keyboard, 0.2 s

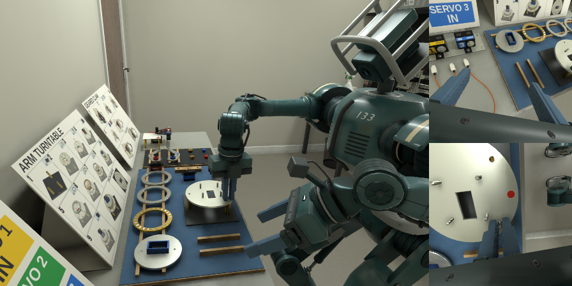R 52 417 671, 0 100 0, 96 0 28, 8. L 91 325 405, -72 64 26, 35 1 94, 91. Base. Camera 495, 1 36 93, 100 -3 0

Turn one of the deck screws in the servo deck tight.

R> e12 z15
